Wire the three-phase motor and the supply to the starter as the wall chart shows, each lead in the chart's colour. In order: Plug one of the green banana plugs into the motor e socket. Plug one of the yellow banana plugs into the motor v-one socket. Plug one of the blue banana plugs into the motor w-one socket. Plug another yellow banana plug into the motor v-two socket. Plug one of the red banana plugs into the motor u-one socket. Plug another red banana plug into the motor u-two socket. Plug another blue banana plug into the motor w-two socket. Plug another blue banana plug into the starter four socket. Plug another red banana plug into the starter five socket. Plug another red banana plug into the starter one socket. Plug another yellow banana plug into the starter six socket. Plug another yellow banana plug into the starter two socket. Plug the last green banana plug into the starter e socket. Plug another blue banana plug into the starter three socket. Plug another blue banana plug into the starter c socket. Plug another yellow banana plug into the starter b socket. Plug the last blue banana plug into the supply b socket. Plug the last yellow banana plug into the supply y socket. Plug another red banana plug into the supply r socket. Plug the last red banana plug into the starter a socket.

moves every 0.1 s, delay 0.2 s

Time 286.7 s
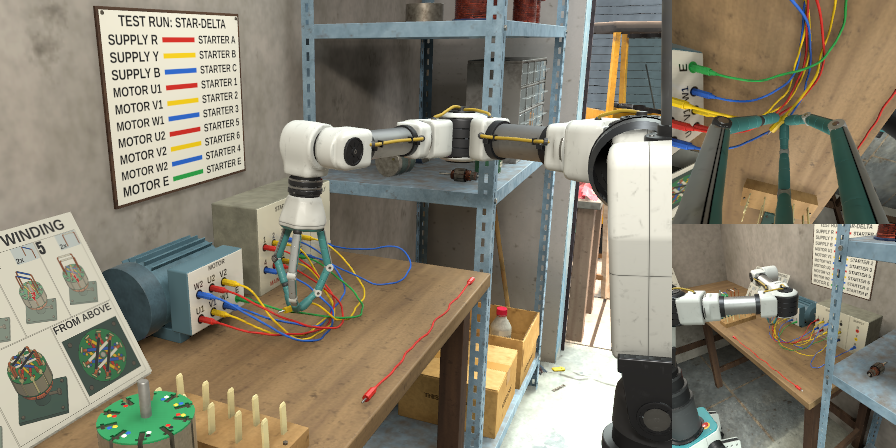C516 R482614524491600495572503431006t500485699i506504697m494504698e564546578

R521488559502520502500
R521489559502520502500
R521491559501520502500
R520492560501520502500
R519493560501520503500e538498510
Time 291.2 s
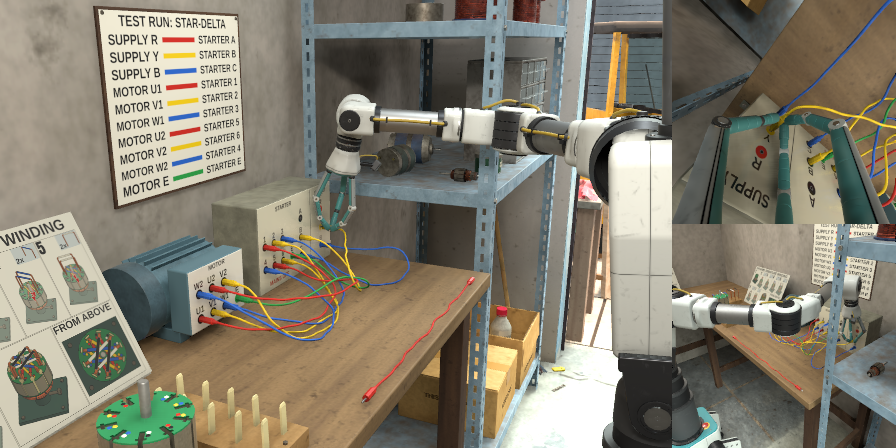C516 R495611637480597510475505403005t500485698i506503697m495503698e595546591

R500498498t500505498i497496498m502496499
R501498498501500502500t500499500i501500500m499500500
R502499498501502504500t500499500i501500500m499500500
R503500498502504507500t500499500i502500500m498500500
R504501498503505509500t500499500i502500500m498500500
R505501498504506510500
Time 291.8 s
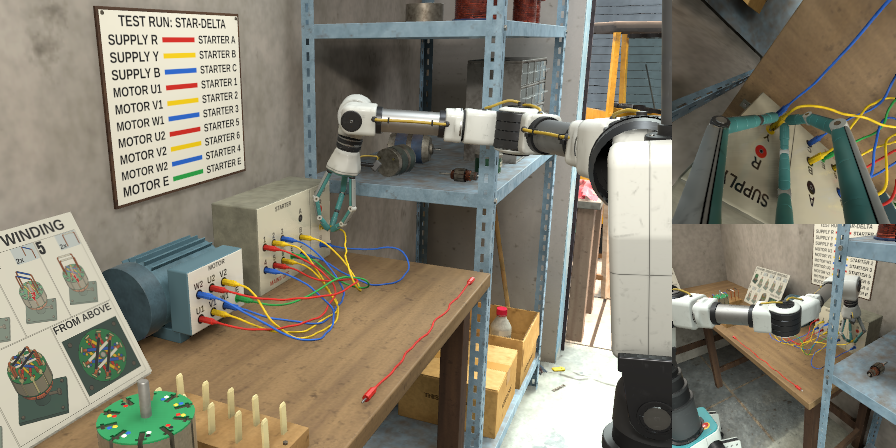C516 R495611636478597511474505404009t500483699i507505697m494504698e596546591

R504501498502504508500
Rt500501500m499500499
Rt500503500
R500499499500500500500t500500501i505502502m497501501
Rt500503501m496502502
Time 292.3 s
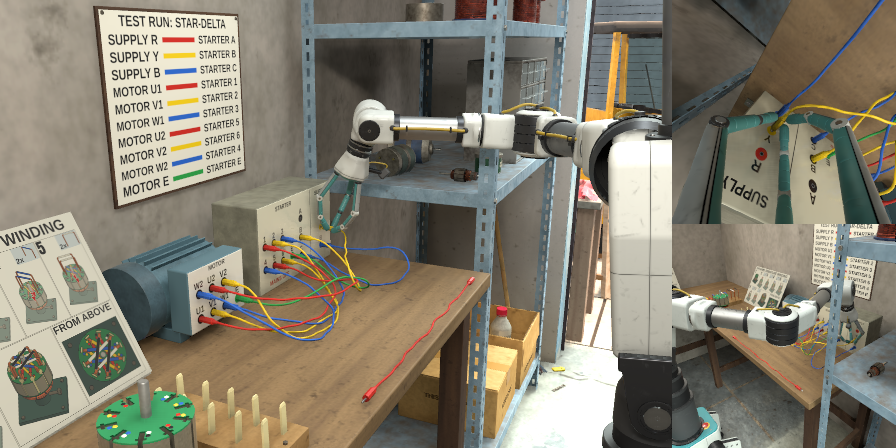C516 R496611637468593516467505406012t500483699i509506697m492505698e606548593

Rt500504499i496497499m504497499
Rt500514494i481489492m518489492
R501498498t500523490i469482485m531482485
Rt500526489i474483486m528481485
Rt500524490i473483485m526481485
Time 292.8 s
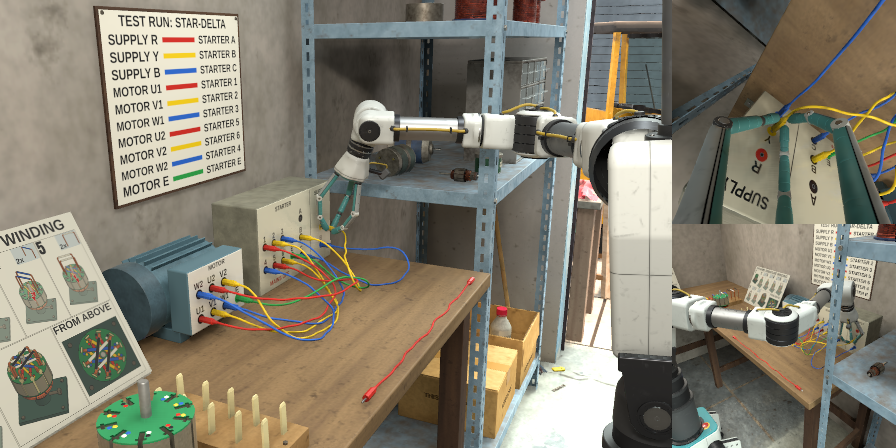C516 R496612637468593516467505406008t500486698i507505697m493506698e606548593

Rt500517494i481488491m517486491
Ri482488492m516487492
hold
Rt500516494
hold
R500498499t500520493i478486489m520484489
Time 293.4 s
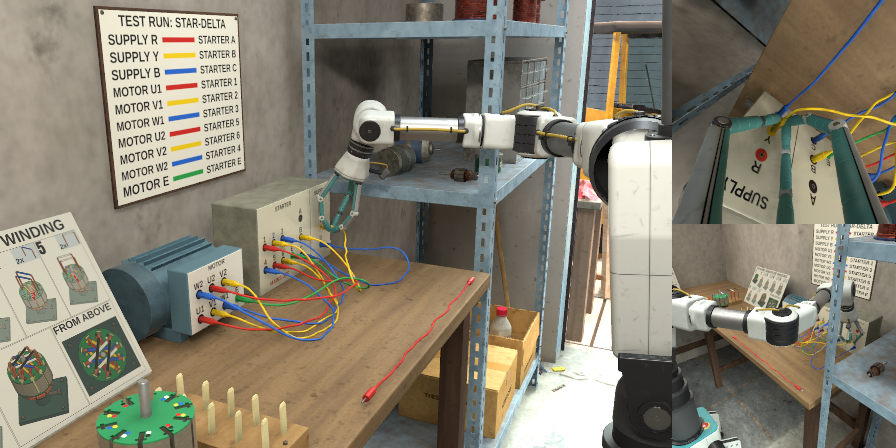C516 R496612637468593516467505406005t500487698i505505697m497506697e606548593

R499498499t500522492i475484487m523482487
R497498499t500523491i474483486m524482486
R495498500
R494498500t500526489i470481482m527480483
R493498501t500530487i465479479m531478480
R491497501t500533485i461477475m534475477
R490497501
R490496500
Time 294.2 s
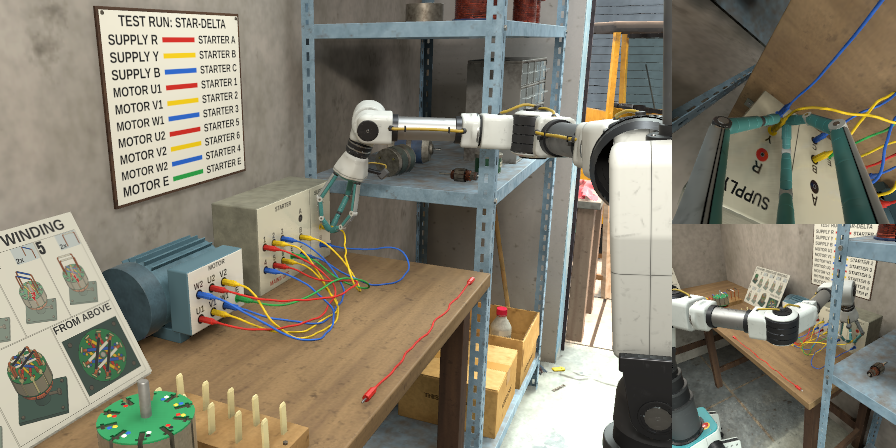C516 R495612637468594516467505406005t500488697i506505697m498506696e605548593

R491497500m532475478
Ri461477476m534475477
hold
hold
R497497497t500529487i465479479m529478480
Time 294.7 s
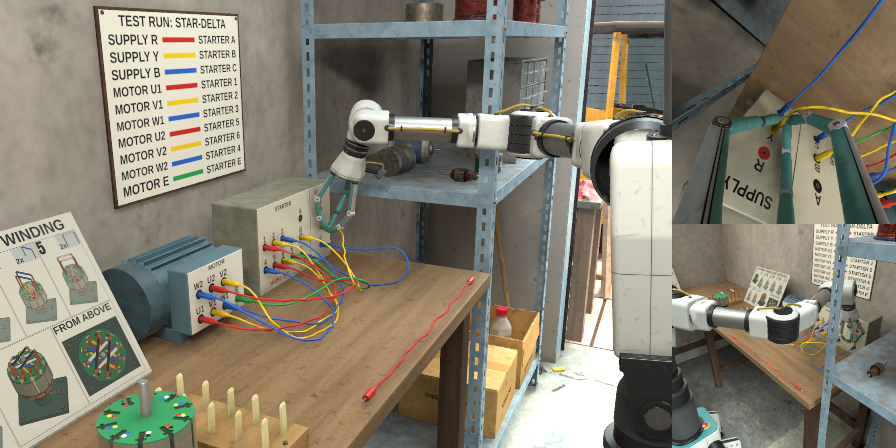C516 R494612638469594516466505406005t500488697i506505697m499506696e603548593

R499497496t500516494i482489490m513487492e504497500
R500497496t500500501i502501500m492499501
Rt500494502i510505502m485504503
Rt500494502i512506503m484504504
R499498497t500495501m486505503
Rt500499500i503501500m485505502
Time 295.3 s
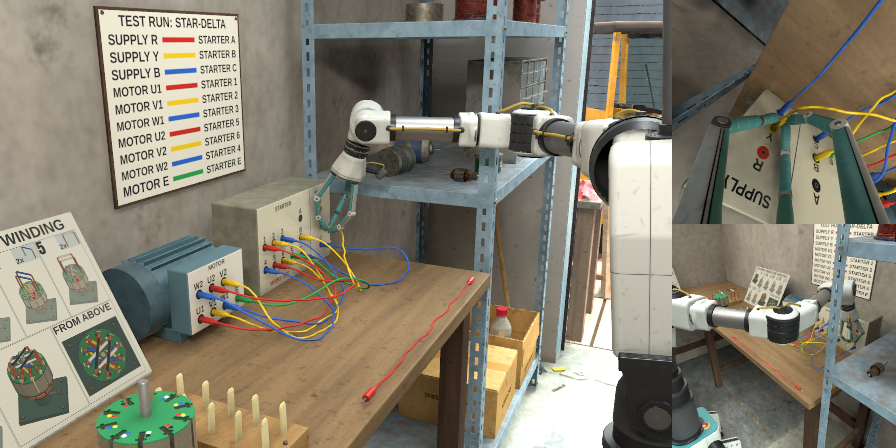C516 R494612637468593516467505406011t500484699i509506698m493506697e604547593

R499496497t500499500m485505502
R504489494t500500499m484505503
R512480490500501500500m484504503
R525472484498506500500m486503502
R537470478496512499500m493501500
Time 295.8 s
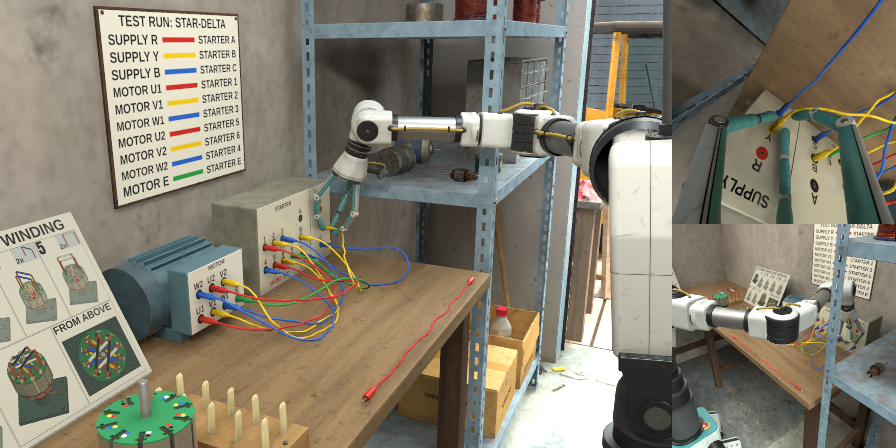C516 R495611637468593516467505406026t500480699i517510699m485510699e605547593

R547474473493520498500t500500501m506498499
R552479470490526497500m510497499
R553485468489530496500m509497499
R554490468489532496500
R553494468490533495500
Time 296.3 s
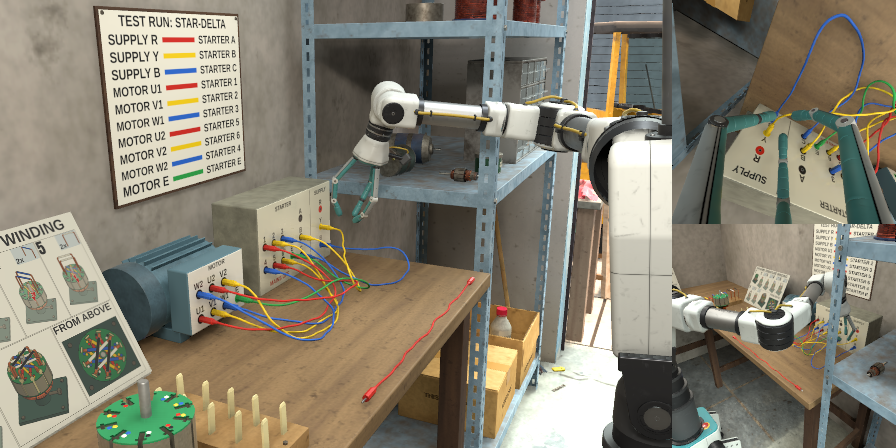C516 R510601628472595516449499414030t500480700i517510699m478511700e619544594

R552497469491534495500
R551500469492534495500
R550503470492535495500
R550506470493535494500
R550509470494535494500
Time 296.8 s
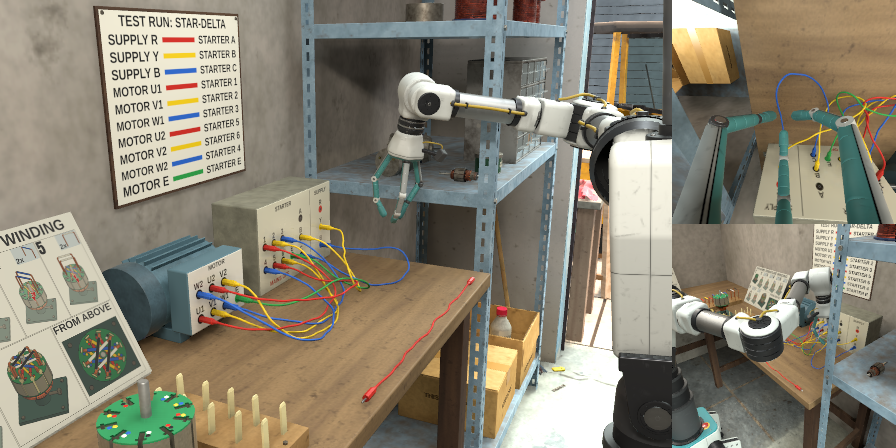C516 R534599615485598514414494449027t500480700i517510699m482510700e635543592

R549512471496535494500
R549515471497534495500
R546520473498533496500
R542525475498530497500
R534529479499524498500e527502489
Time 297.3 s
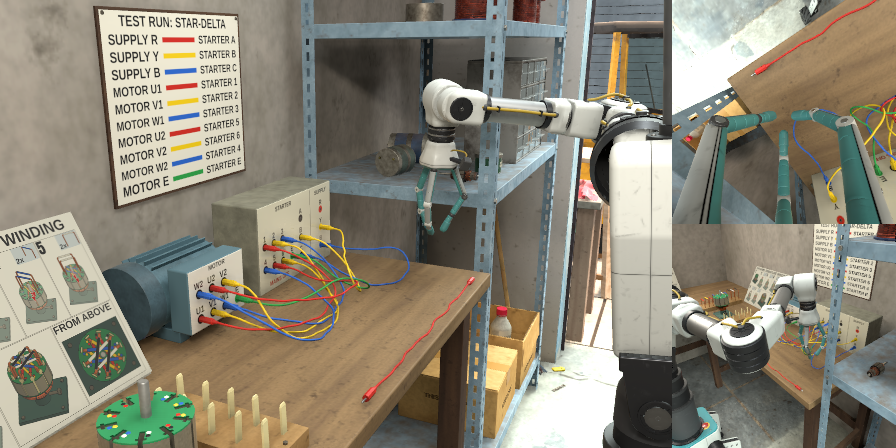C516 R556603603498599511400498499027t500480700i517510699m482510700e649543588

R526530484499516499500e522503491
R516529489500509500500
R509526493
R505518496500501500500
hold
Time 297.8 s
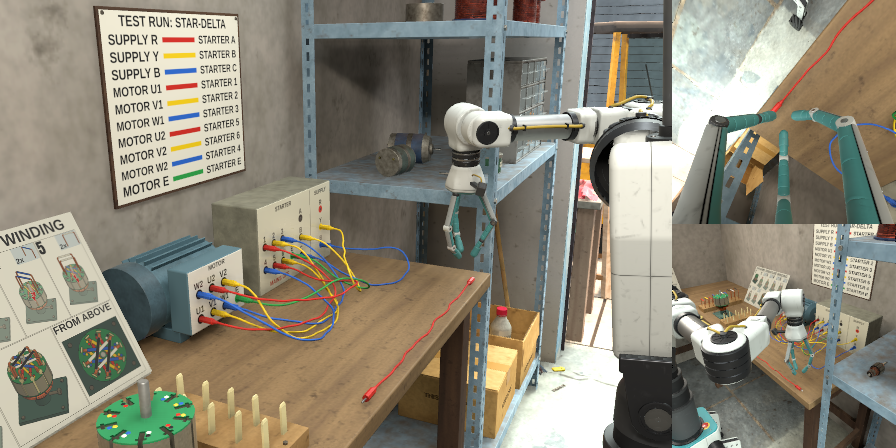C516 R571616595504600509405501532027t500480700i517510699m482510700e660543584

hold
hold
hold
R502508501500499500500t500505500i496498500m505498500
R503518502
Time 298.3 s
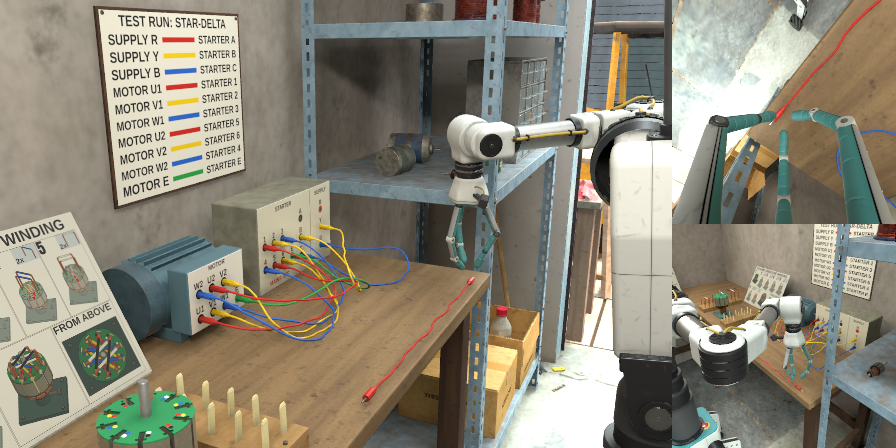C516 R572621595504600509405501532027t500480700i517510699m482510700e660543583

R504526503t500501499i500501500m501500499
R504526503500499500500t500506498i494497498m507496498
R503522502t500501500i499499500m501499500
R502517500m500500501
R500509499
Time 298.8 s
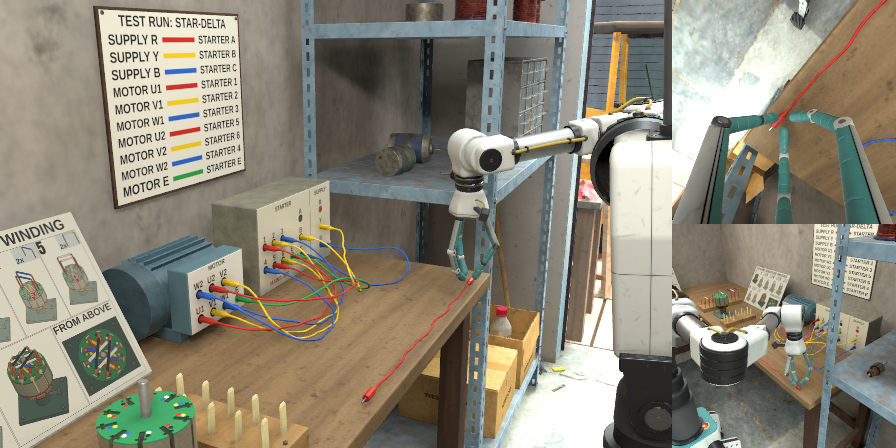C516 R573629596505600508405502531014t500487698i512507698m489507698e661543583

R500504499
Ri500501501m502498500
Ri498500501m504497500
Rm505497500
Rm500500499
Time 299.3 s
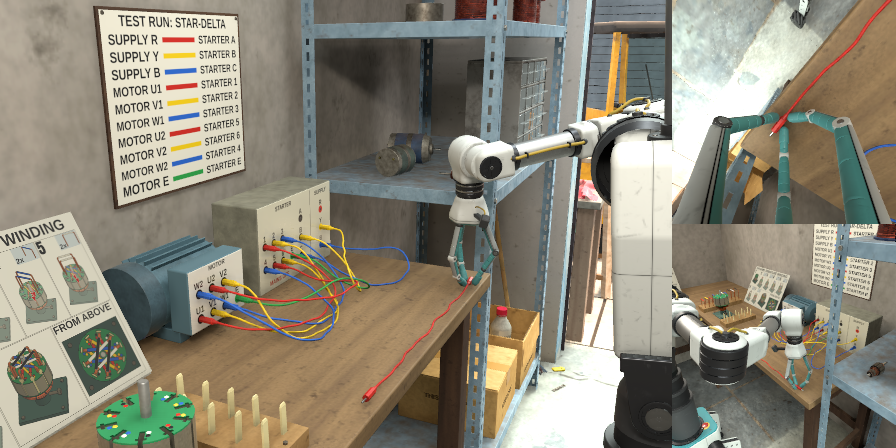C516 R573632596504600509405501531016t500485699i512506698m488507700e660544583

Ri498500501
Rt500505498i497499499m507496497
Rt500512496i488494496m517490494
Rt500519493i480489491m523486490
Rt500519494i482488492m519486491
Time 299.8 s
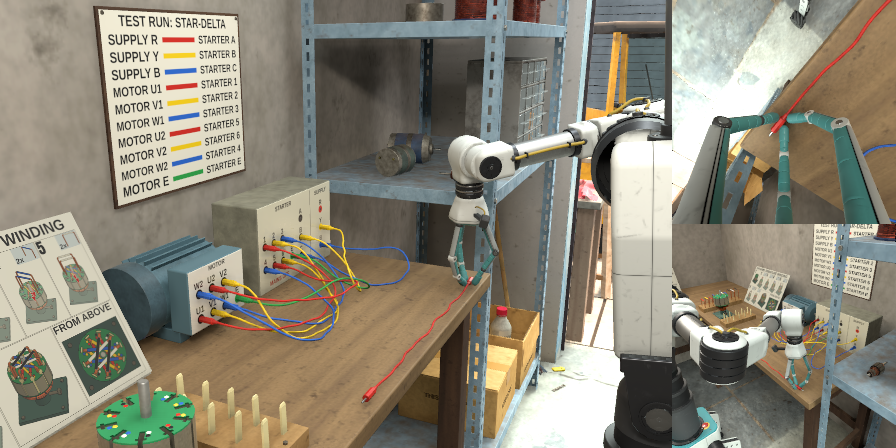C516 R573632596504600509405501531011t500485699i510506698m492506698e660544583

Rt500518494i484488492m515485492
Rt500517494i484487492
Ri485487492
R501502499m514484492
hold
R501501499
R501498499i486486492m513483492
R501493499
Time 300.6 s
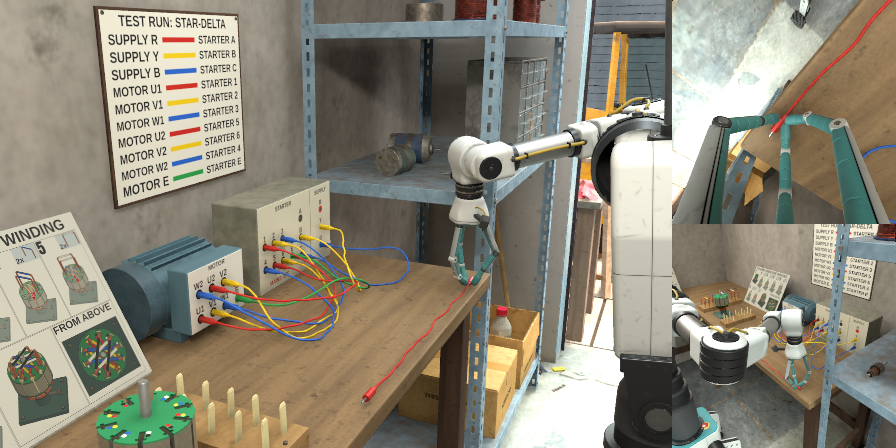C516 R573632596504600509405502531005t500486698i507504697m497505698e660544583

R500485500
R498477500t500512496i493491496m505488496
R493468502500497501500m504488496
R488462504500493501500t500515496i494491497
R481458509500486501500t500516495
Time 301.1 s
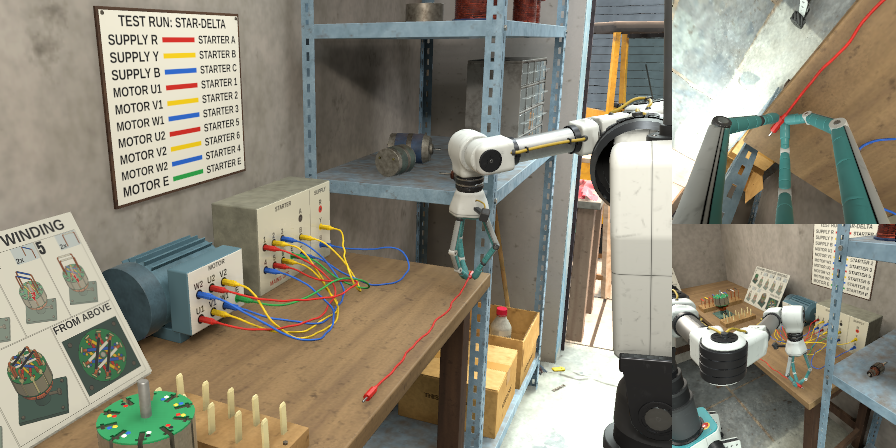C516 R573628597504600509405501531006t500485698i507503697m496504698e661543583

R475458512500480501500
R470461515500475501500t500517494m504488496
R468465516500473502500
R466470517501471502500
R465473518502471503500i495491497m503487497
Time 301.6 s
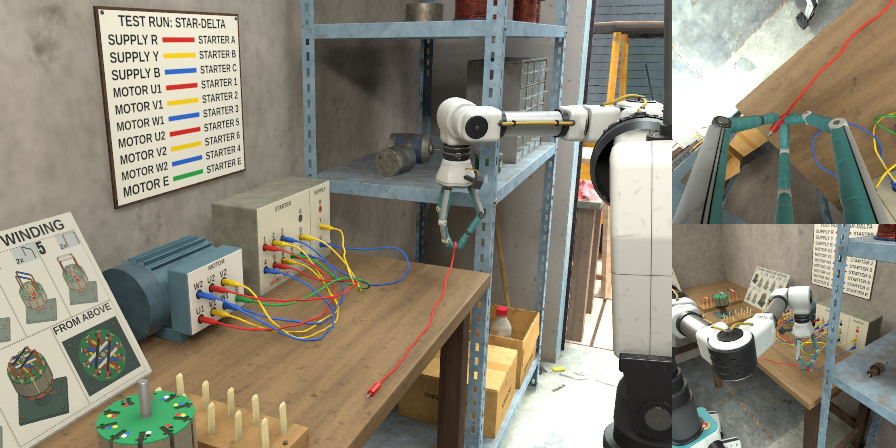C516 R563611602500600509400500506006t500485699i507503697m496504698e655543586

R465477518503470503500
R464478518503470503500
R464481518503470503500
R462483519504471503500e472497508
R462487519504471502500e471496507
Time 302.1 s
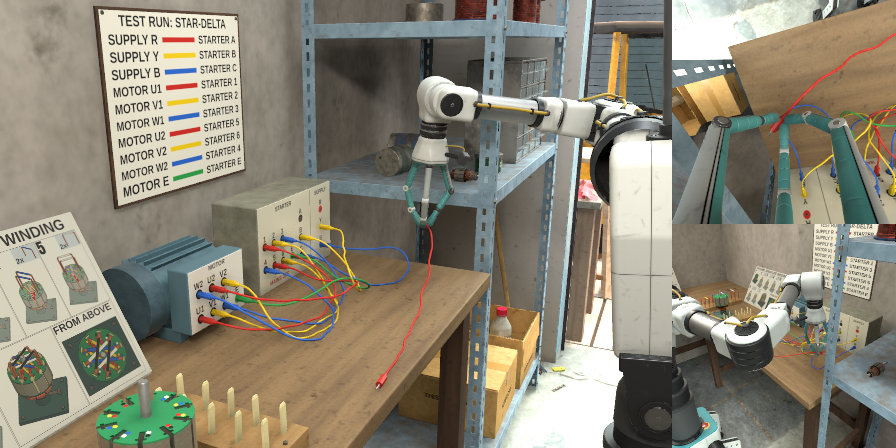C516 R547600610492599509408496462006t500485699i507503697m495504698e644543590

R461488520505471502500
R459490520505471502500
R458492521506471502500
R457495522506472502500
R456498523506473502500
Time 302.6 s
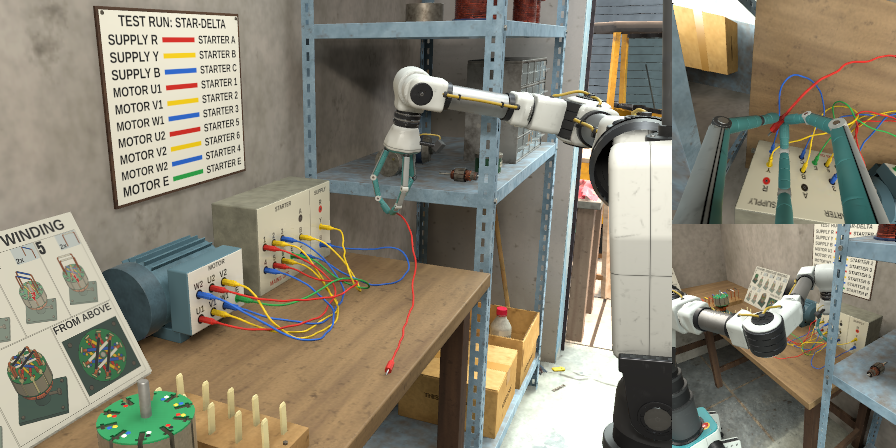C516 R529596619485598509432497426006t500485699i507503697m495504698e630542593

R457502522506476501500
R459505521505479501500
R463507518504486501500t501518493i493489495m505486495e461500499
R467508516503492501500t501520493i490487494m508484494
R474508512i488485493m510483493
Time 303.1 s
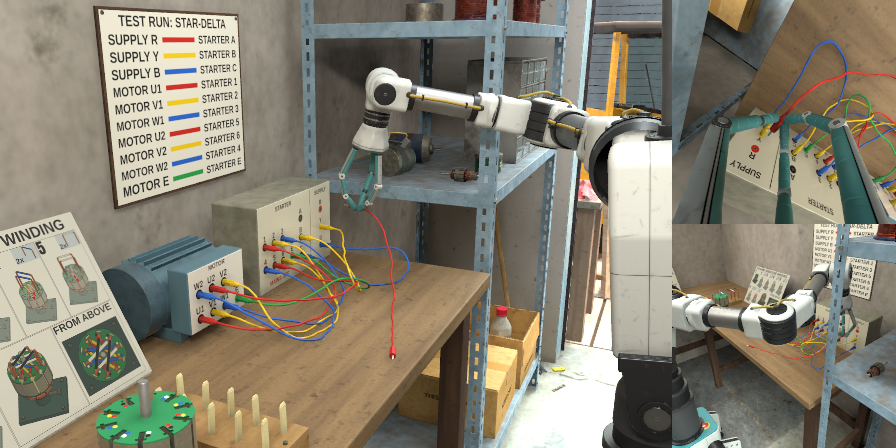C516 R510596629480598510464502407006t500485699i507503697m495504698e613542594

R480508509t501516494i492488495m505485495
R489505505501500500500t501514496i495491497m502488497
Rt501514496
Rt501516495i496491497m503489497
R501498499t501519493
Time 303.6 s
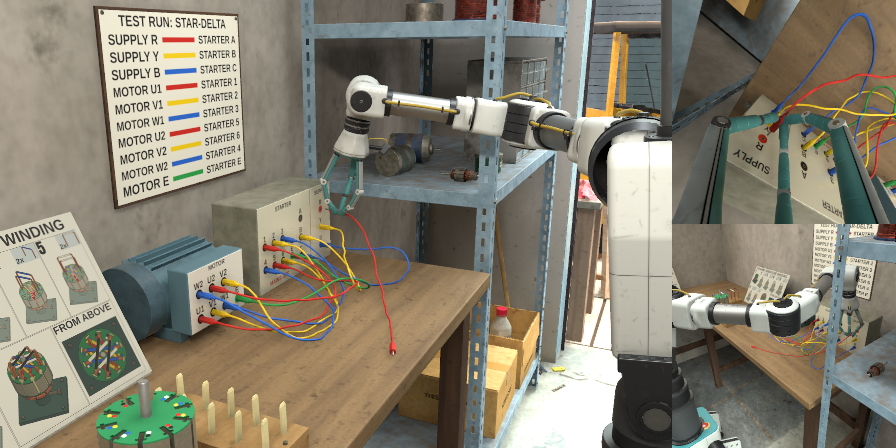C516 R500600634479597510468503405006t500484699i506502697m495503698e601543592

hold
Rt501517494
Rt501516495
R500498498
R497499500500501501500
R493499501500502501500t501517494
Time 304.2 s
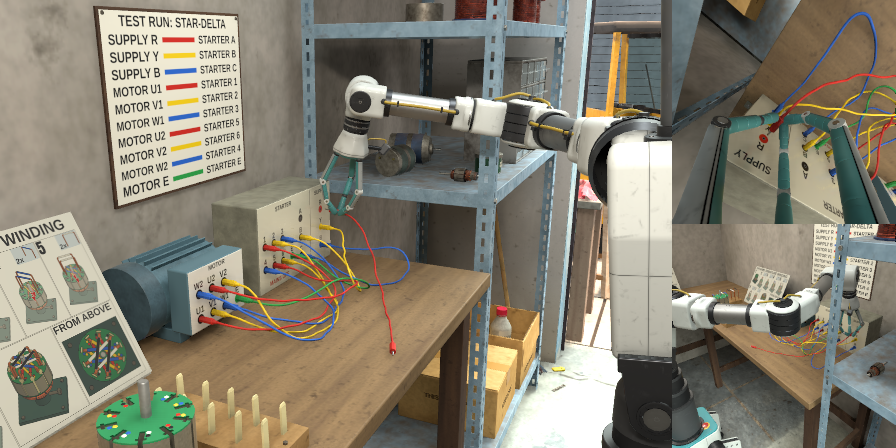C516 R500600634479597511468504405006t500484699i507502697m495503698e600543592

R492499502
R493499502500501500500
R495498501
R496497501
R496495501
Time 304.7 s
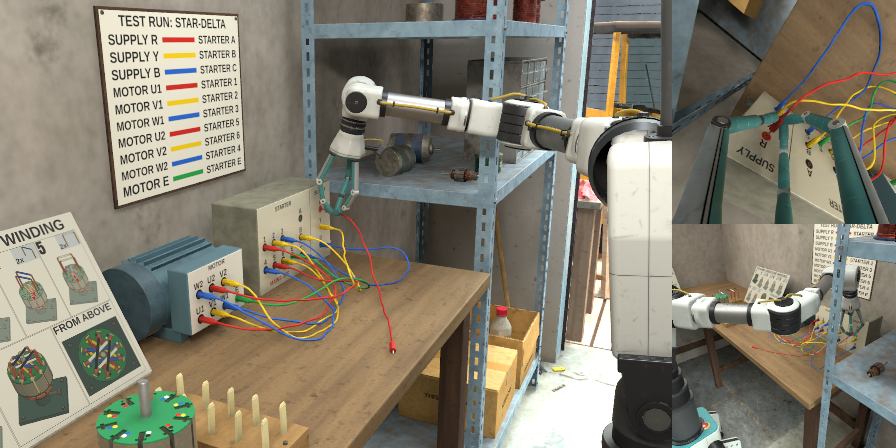C516 R497601635479597511466503406006t500484699i507502697m495503698e598543592

R496494501
R495494501t501518494i494490496m504488496
R495495501t501520493i491488495m506486495
Rt501522492i489487494m508485494
R497497499t501523491i488486493m509484493
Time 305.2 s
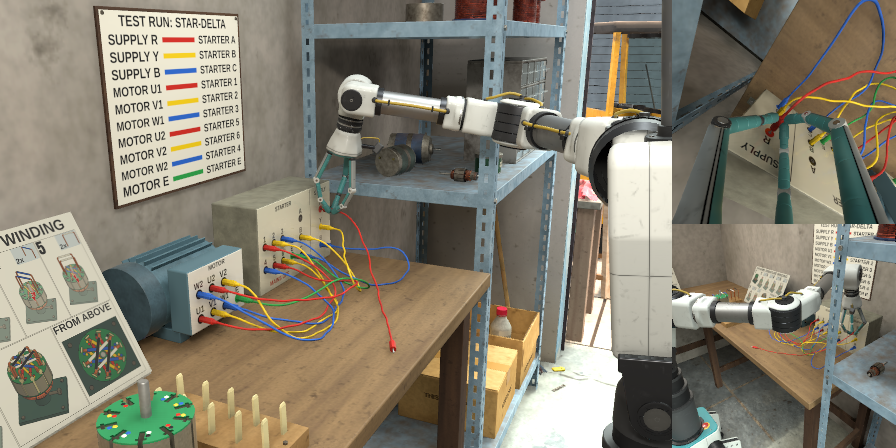C516 R496600636479597511466503406006t500485699i507503697m495503698e595542591

Rt501521493m508484494
Rt501520493i489486493
hold
hold
R500498499t501514495i493491496m505491496
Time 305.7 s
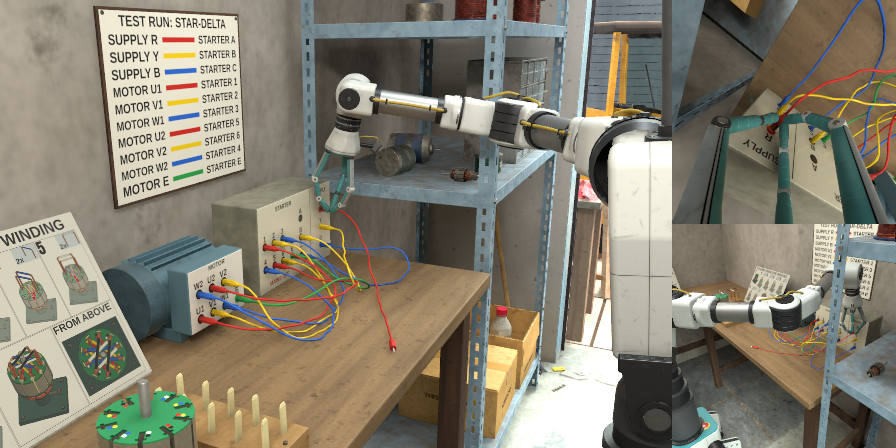C516 R495599636479597511466503406005t500485699i507502697m496502698e594542591

R500498498t500503499i498498499m501498499
R502499498502500504500t500499500i501500500m499500500
R503500498504499507500t500499500i501501500m499500500
R505501499505499509500t500499500i501501500m498501500
R506501499505499509500t500499500i502500500m498501500
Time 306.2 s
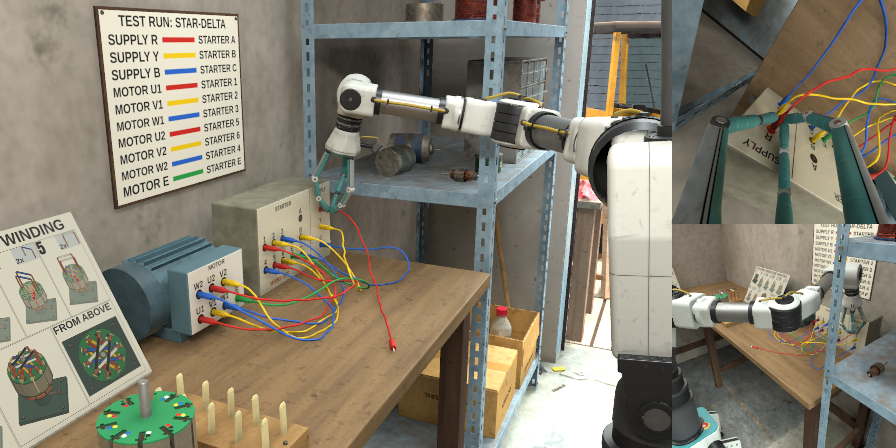C516 R495599636477597512466503406008t500483699i508503697m496503698e595542591

R504501498m498500500
Rm498500500
Rt500502500
Ri504504502m499500501
Rt500504500m501499501
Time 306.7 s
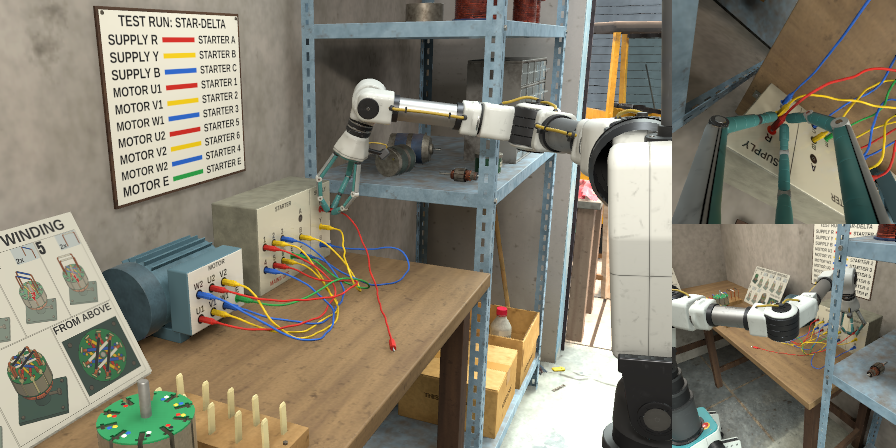C516 R495600637468593516467505406012t500481699i510504697m493504698e605545593

Rm497501502
Rt500504501m497501501
Rt500507497i489494496m511493495
Rt500516493i476486490m525485487
Rt500524489i469481484m535479480
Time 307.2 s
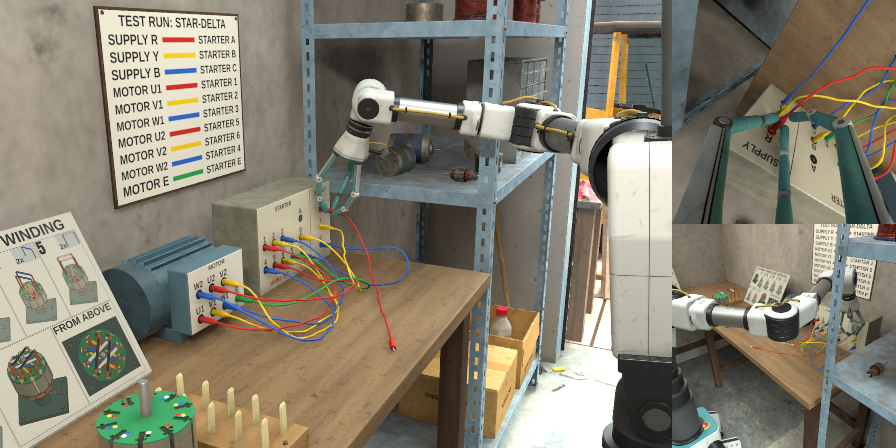C516 R496600637468593516467505406014t500486700i513508699m491506700e605545593

Rt500525490i477485488m528480484
Ri474484486
Rm528481484
hold
hold
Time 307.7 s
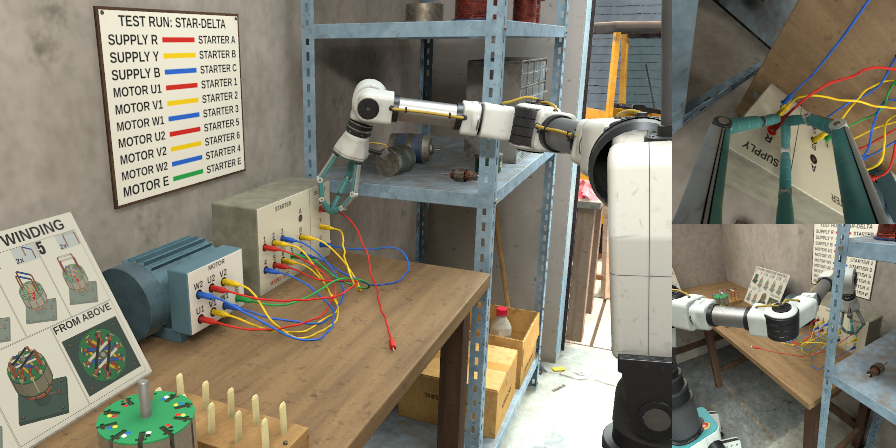C516 R496600637468593516467505406003t500488698i505504697m498505697e605545593

R499498499t500530487i467480480m535476477
R498498499t500532485i465479478m537475475
R496498499t500533485i464478477m538475474
R494498500t500532486
R492498500t500528488i467480481m533477478
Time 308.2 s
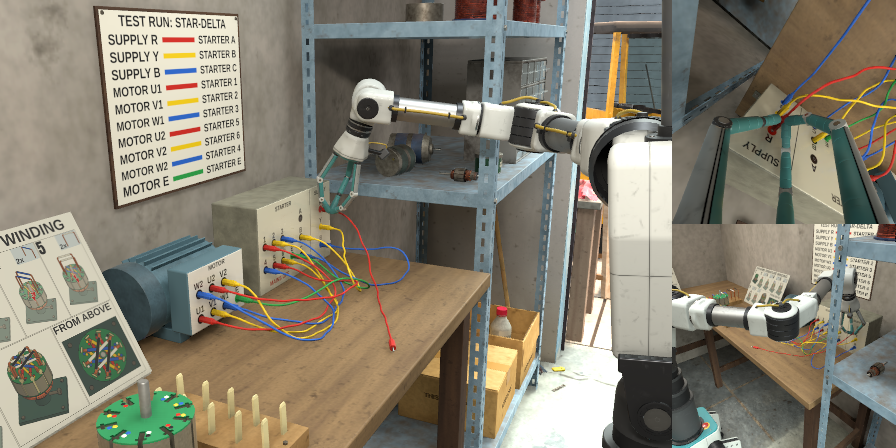C516 R495600637469594516466505406003t500489697i505504696m498505697e604545593

R491498501t500522491i473483485m527480483
R490498501t500517494i478487490m521483488
R489498501t500512497i483490493m514487492
R490498500501499502500t500507499i487493495m508490495
R491498500t500509498i487492495
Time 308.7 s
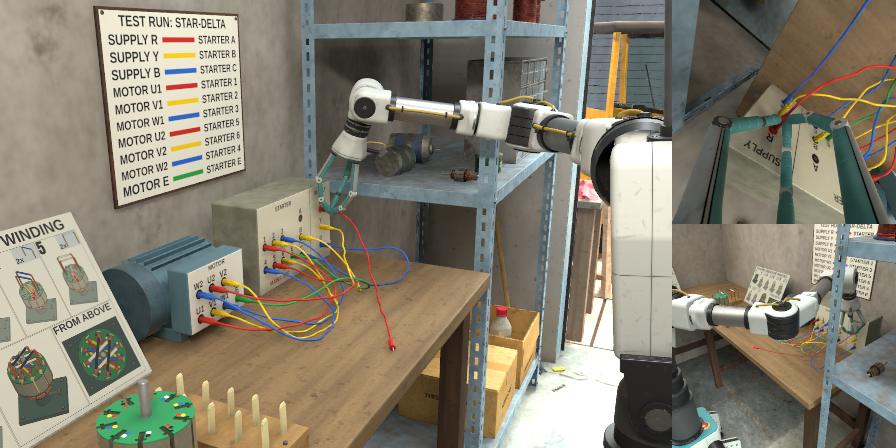C516 R495600637470594516466505406005t500489697i509505697m501505697e602545593

Rt500511497i483492494m508489495
Rt500513496i480491493m508489495
Ri479490492
Rt500509497i486493494m507492496
Rt500510497i485492494m509491495
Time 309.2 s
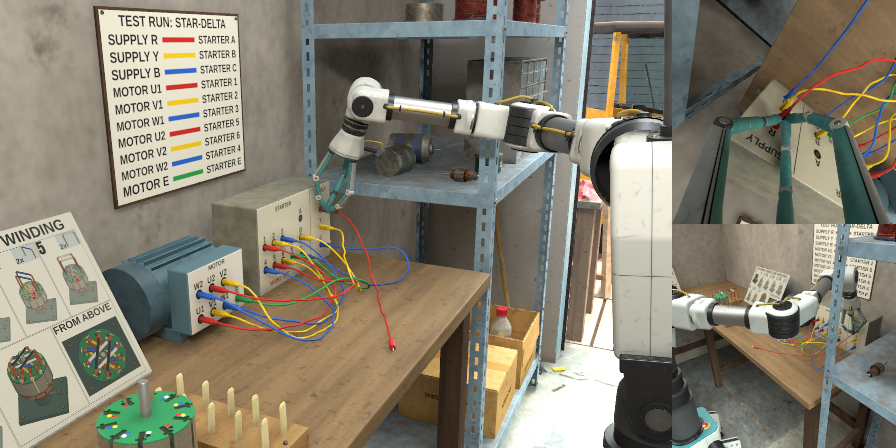C516 R493599637468593517466505406003t500489697i509505698m502503696e601544592

hold
R498502498t500506499i490495496m503495498
R500503497t500498501i500500499m491501501
Rt500492502i507504501m484506503
Rt500491502i508505502m484507503
Rt500492502i508504502m483508504
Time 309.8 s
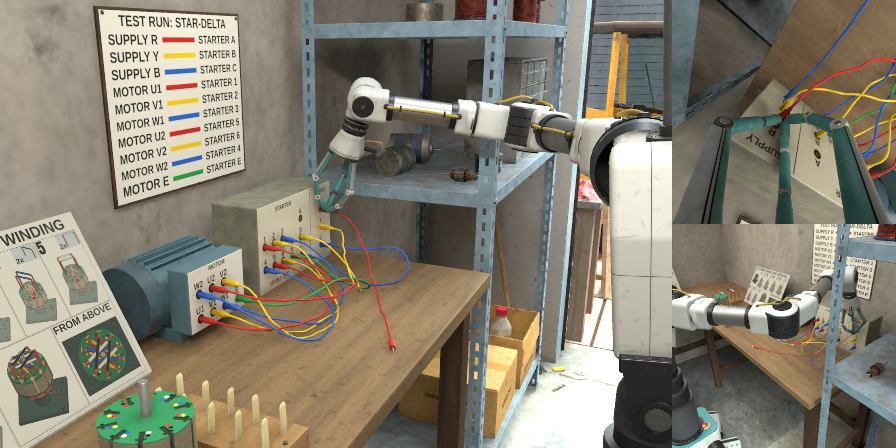C516 R493599637468593517466505406004t500488698i509505698m498503696e601545592

Rt500497501m482507503
Rt500501500i501500500m481507503
Rm480507504
Rm479506504
Rm478506504
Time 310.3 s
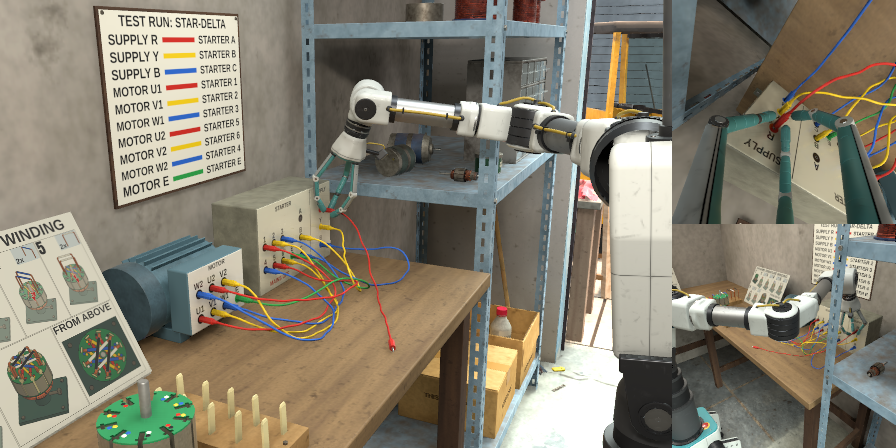C516 R494600637468593516467505406021t500480700i517510700m492508697e603545593

Rm477506504
Rm476506504
Rm475506503
Rm474506503
R494497498m474506503
Rm473506503
Rm473506503
Rm472506503
Rm471506503
Rm470506503
Rm470506503
Rt500501500i499499500m476504503
R494497497i498499500m485502502
R496498497t500501500m484502502
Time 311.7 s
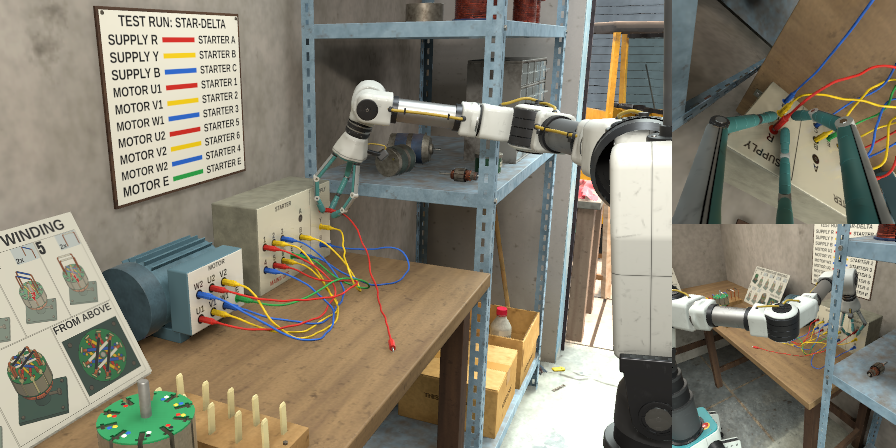C516 R494600637467593516467505406023t500481700i517510700m487509699e603545593

R499499496
R501499496t500501500i499499500m487501503
R501499496t500505500i495498500m499499501
R500499497i495498500m503499500
R500499498500500498500t500505500i495497500m505498500
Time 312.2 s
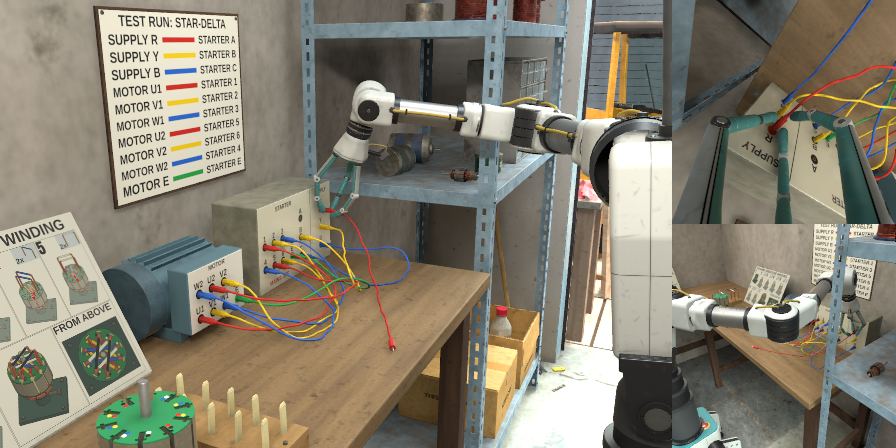C516 R495600637467593516467505406021t500483700i515508700m485507700e605545593

R500499498t500499500i495497500m505498500
R500498498500500499500t500499500i495497500m505498500e496497499
Rt500509497i492495496m508496496
Rt500521492i481489490m518489491
Rt500529488i470482483m527482485
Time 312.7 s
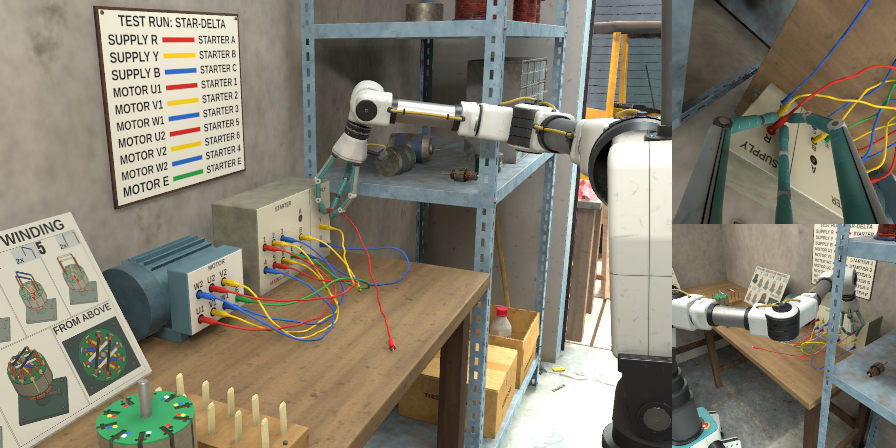C516 R495601637469594516467505406011t500484700i509505700m491505700e604545593

Rt500529488i471480483m526480485
Ri472481484m524479486
Rt500524490m527482484
Rt500523490i472486484m527482484
hold
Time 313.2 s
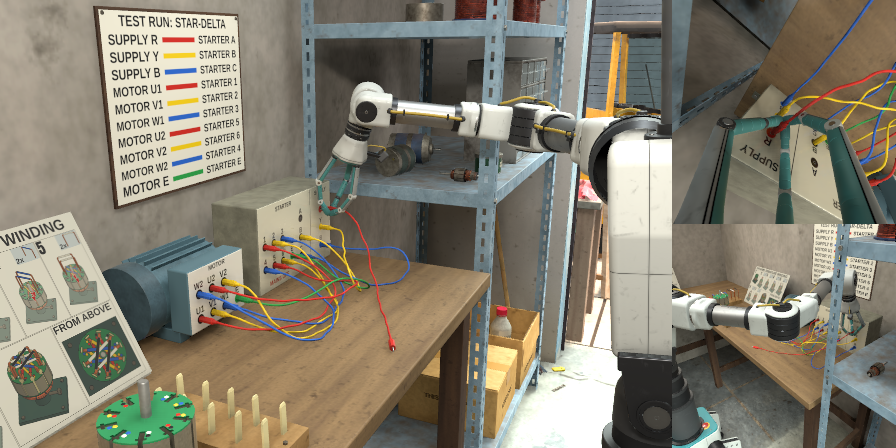C516 R495602637469594516467505406000t500493697i503500697m497504697e604544593

hold
R499496497t500519492i477489488m521485488
R498498498t500506498i493498496m506493496
R497498498t500493502i508507502m491502502
Rt500490502i512509502m487504502
Rt500490502
R501500498t500494501m493503501
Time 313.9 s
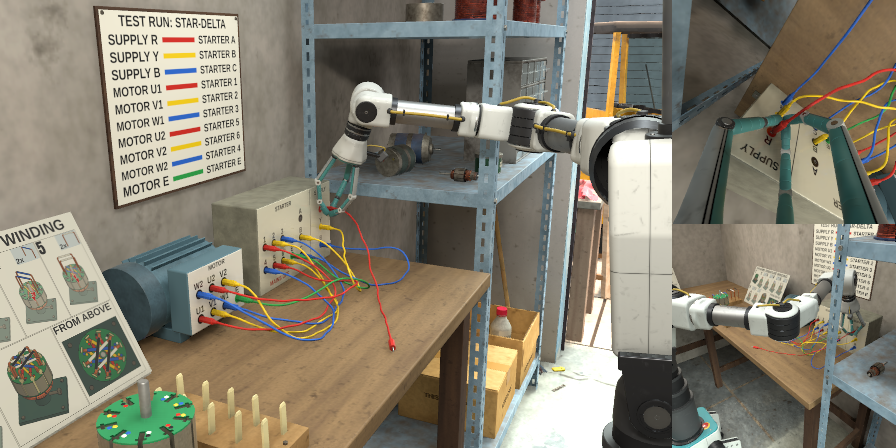C516 R494601637468593516467505406006t500488699i507503698m494506698e604544593

Rt500499500m492503502
Rt500501500m492502502
Rm491502502
Rt500501500m491502502
R501499499m490502502
R502498498m490502502
R503497498m489502502
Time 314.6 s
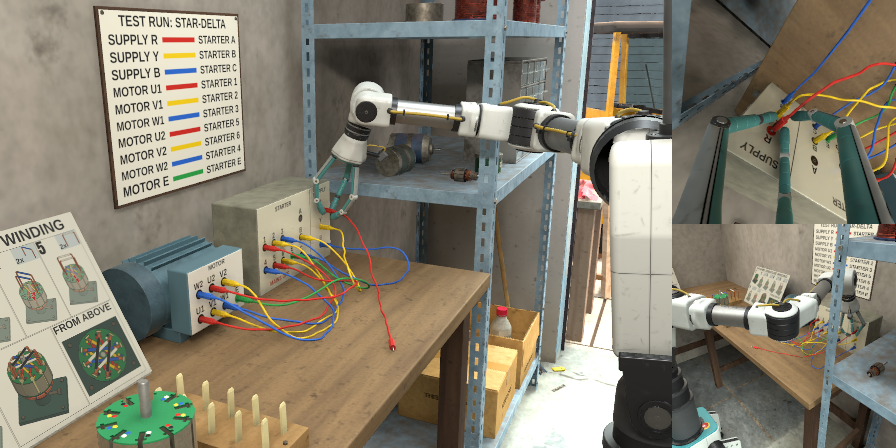C516 R494601637468593516467505406021t500482700i516509699m488508699e604545593

R504496497500501500500
R504496498
hold
hold
Rt500503500i499499500m499499500
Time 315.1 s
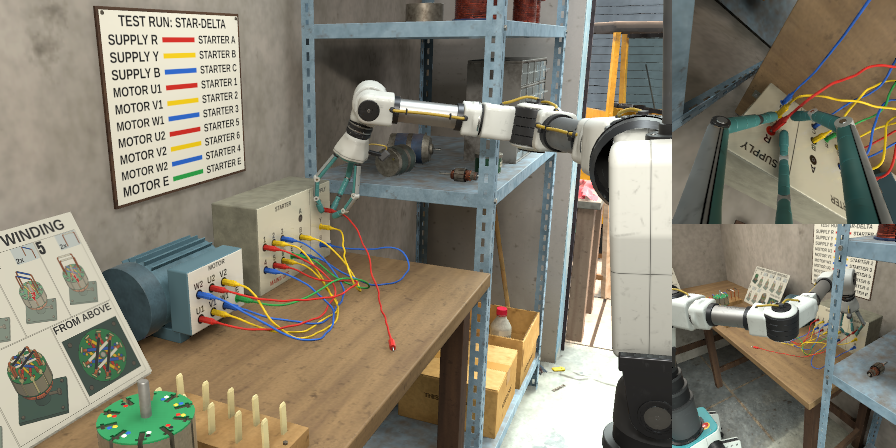C516 R495600636468593517467505406025t500482700i516509699m482510700e605544593

Rt500506499i496498500m505497499
Rt500506500m506497499
Rt500505500i496498500m506497499
Rt500499500i496497500m505497500
Ri496497500m504497500
R501499498i495497500m499500500
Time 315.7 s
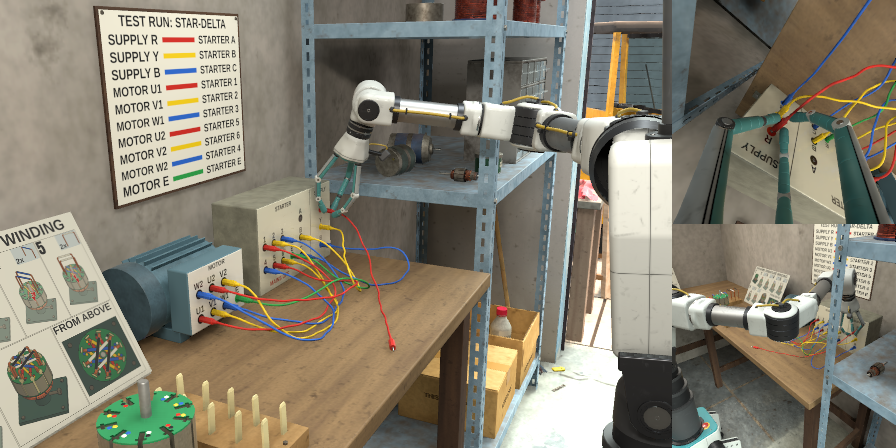C516 R496600637468593517466505406015t500487700i513508700m487508699e605544593

Rt500511497i490494496m510494496
Rt500522492i478487489m523487489
Rt500530487i469481481m533481482
Ri471481483
Rt500525490i475483486m524482487
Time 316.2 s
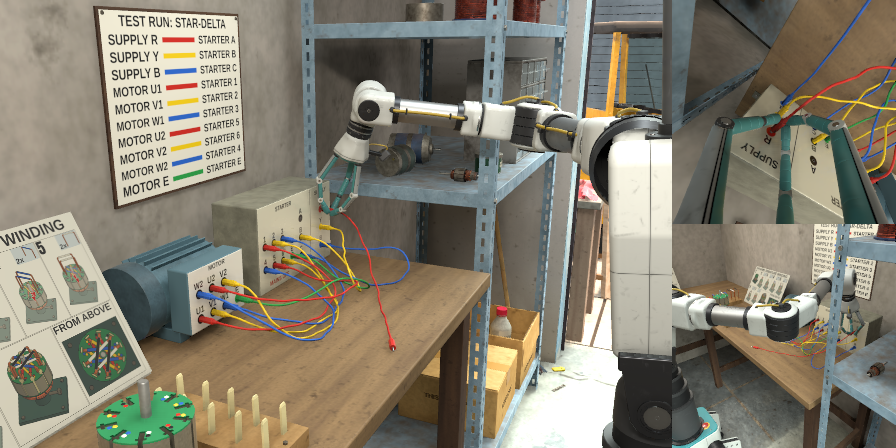C516 R496601637468593517466505406005t500488699i505506698m495507698e605544593

Rt500519493i482487491m517486491
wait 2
R500499498t500518494i484488492m515486492
R500500499t500509497i493493496m506492497
Rt500498500i505500500m494499501
Rt500494501i510503502m489502502
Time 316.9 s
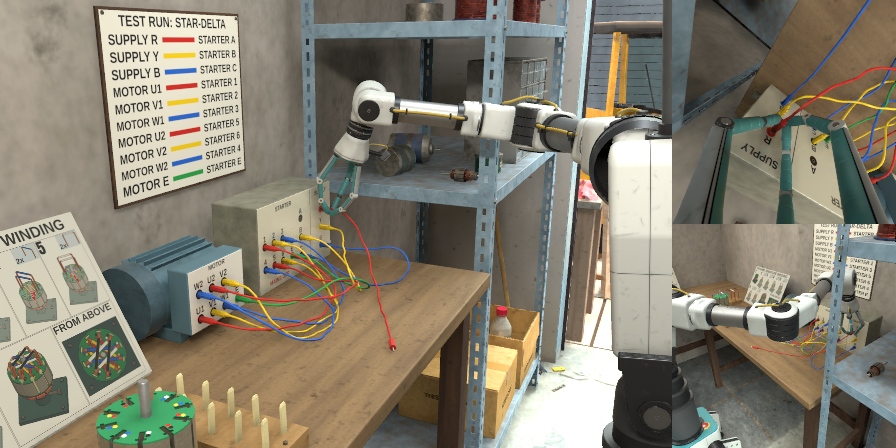C516 R496601637468593517466505406005t500489698i505506698m496507697e605544593

Rt500494501i511503502m488502502
Rt500495501m490502502
Rt500499500i502501500m498501500
Rm501500500
Ri499500500
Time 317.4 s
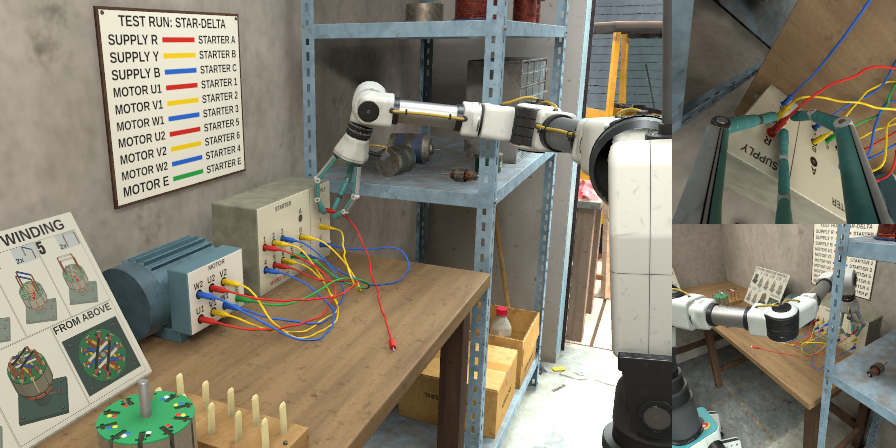C516 R496601637468593517466505406024t500482700i516509700m483509700e605545593

hold
R501497498
R501496498
R502495498
R502494498
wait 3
